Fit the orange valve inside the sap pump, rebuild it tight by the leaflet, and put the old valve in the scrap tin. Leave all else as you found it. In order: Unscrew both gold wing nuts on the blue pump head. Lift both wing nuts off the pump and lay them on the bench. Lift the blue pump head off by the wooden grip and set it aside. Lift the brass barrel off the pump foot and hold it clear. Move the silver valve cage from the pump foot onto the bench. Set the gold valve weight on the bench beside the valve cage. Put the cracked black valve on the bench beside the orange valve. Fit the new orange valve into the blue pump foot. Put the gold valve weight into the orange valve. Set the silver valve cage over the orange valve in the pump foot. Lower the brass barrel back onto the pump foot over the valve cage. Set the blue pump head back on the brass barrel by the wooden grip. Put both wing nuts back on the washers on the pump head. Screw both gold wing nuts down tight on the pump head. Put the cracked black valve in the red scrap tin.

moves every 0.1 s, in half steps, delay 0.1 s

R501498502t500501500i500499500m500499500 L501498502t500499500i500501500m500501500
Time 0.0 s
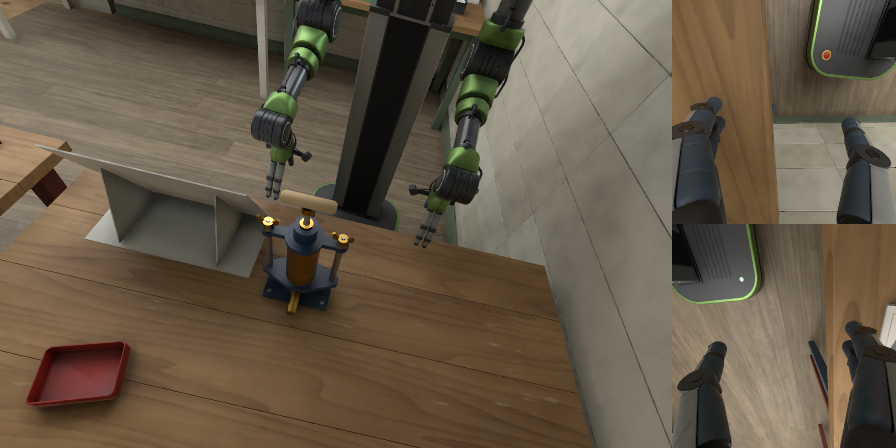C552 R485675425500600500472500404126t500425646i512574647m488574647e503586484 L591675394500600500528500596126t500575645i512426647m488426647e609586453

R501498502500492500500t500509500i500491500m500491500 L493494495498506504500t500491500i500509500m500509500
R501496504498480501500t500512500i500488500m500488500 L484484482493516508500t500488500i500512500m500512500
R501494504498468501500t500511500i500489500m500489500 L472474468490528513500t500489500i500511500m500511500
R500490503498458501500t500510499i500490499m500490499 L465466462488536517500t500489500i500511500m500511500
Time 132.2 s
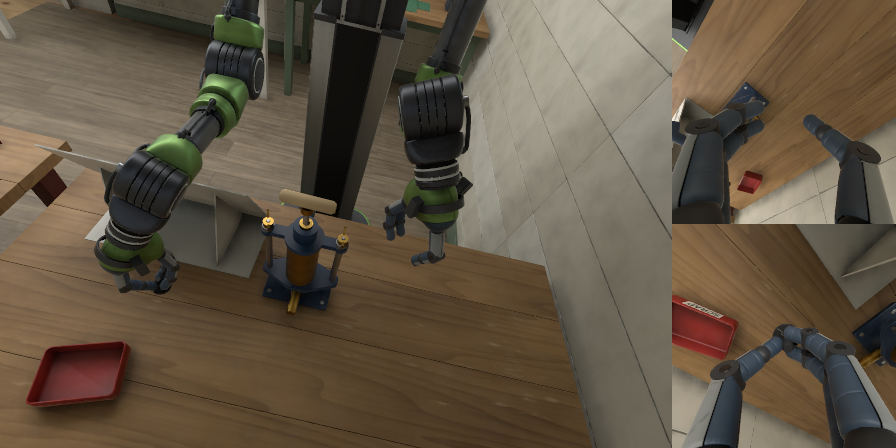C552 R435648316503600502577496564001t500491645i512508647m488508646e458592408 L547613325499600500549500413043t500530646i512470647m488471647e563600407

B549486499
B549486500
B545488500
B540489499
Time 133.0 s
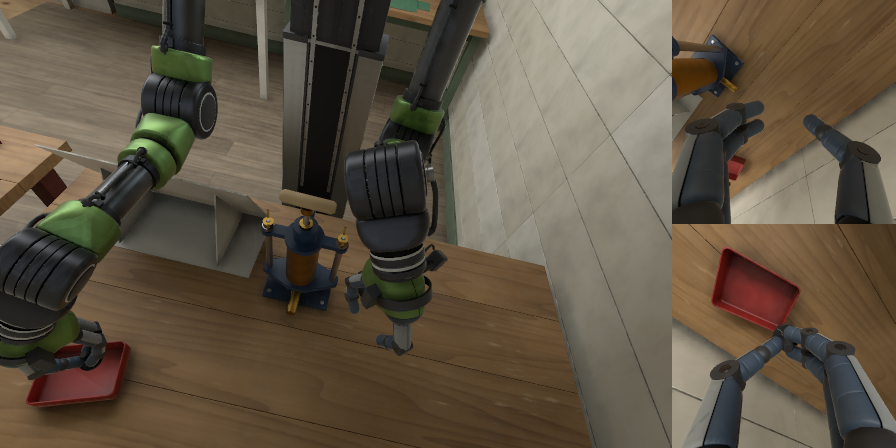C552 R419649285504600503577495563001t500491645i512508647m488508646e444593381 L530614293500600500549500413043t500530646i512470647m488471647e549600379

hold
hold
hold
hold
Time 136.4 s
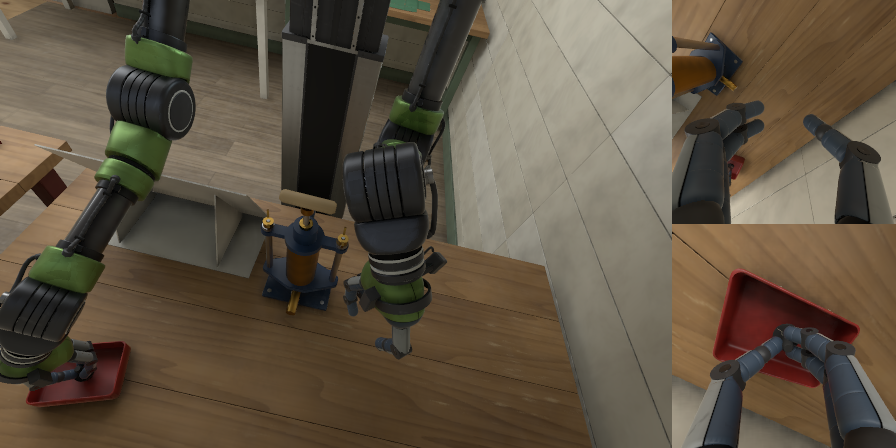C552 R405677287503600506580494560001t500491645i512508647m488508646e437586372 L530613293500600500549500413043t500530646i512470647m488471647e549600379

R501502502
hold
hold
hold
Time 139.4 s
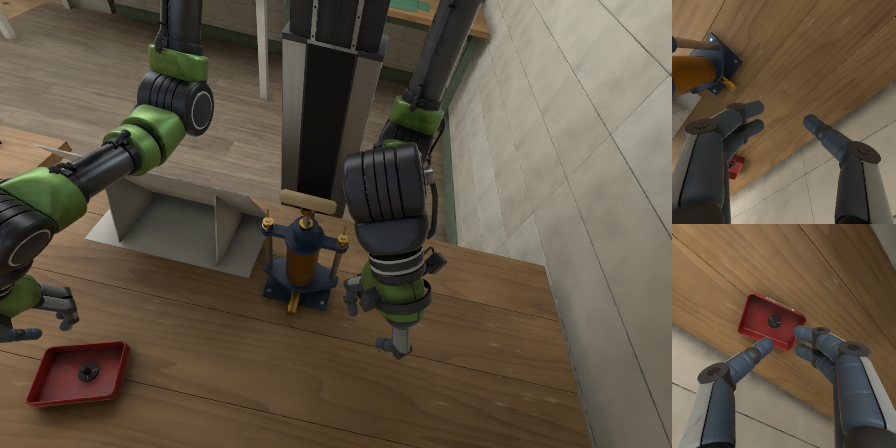C552 R406641296502600506580495560022t500480645i512519646m488519646e441595386 L530613293500600500549500413043t500530646i512470647m488471647e549600379

hold
hold
hold
hold
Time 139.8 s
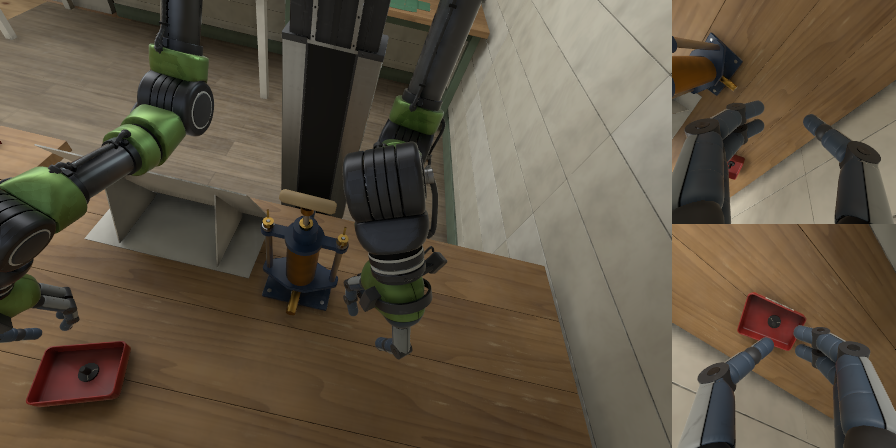C552 R406641296502600506580495560022t500480645i512519646m488519646e441595386 L530613293500600500549500413043t500530646i512470647m488471647e549600379

hold
hold
hold
hold
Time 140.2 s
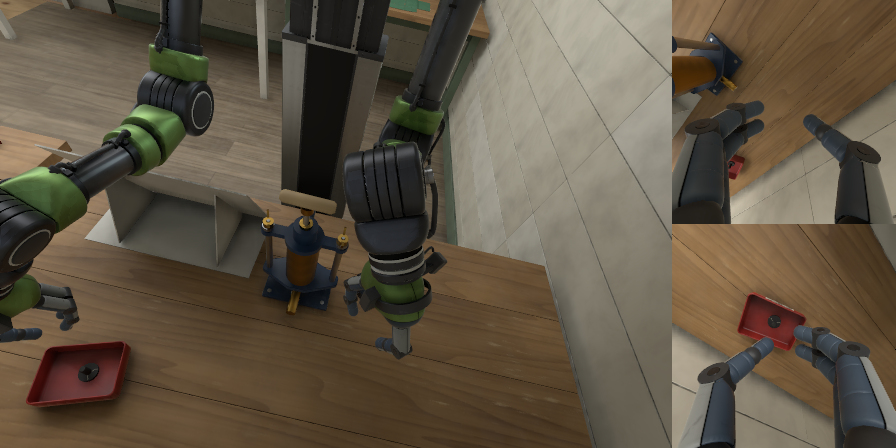C552 R406641296502600506580495560022t500480645i512519646m488519646e441595386 L530613293500600500549500413043t500530646i512470647m488471647e549600379

done
